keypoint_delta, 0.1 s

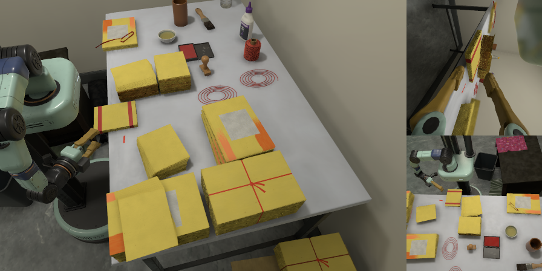R -359 681 489, 27 25 93, 20 -96 20, 42. Camera 717, 0 80 59, 100 0 0

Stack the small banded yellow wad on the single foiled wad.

R481531498513471509500467497
